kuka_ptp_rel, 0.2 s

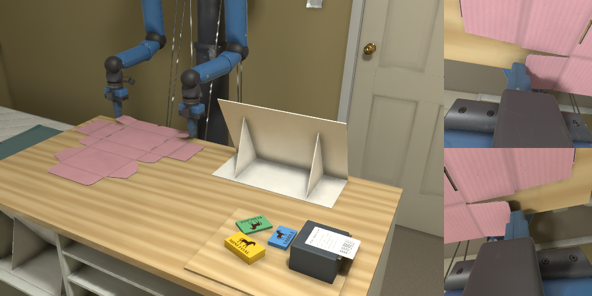R joints -4 -12 101 0 -88 3, 355 -199 30, 0 -1 -100, 1 -100 1, 0. L joints -5 -13 101 -1 -88 6, 350 193 29, 0 1 -100, 1 -100 -1, 0. Torso joints 797. Base. Camera 1669 1103 737, -78 -45 -44, -51 86 0

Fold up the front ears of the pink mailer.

R: PTP_REL {A1 -1.44, A2 -0.07, A3 2.96, A4 -0.01, A5 -2.93, A6 1.45}
L: PTP_REL {A1 -1.52, A2 0.21, A3 2.70, A4 -0.11, A5 -3.23, A6 1.12}
L: GRIP(0.4)
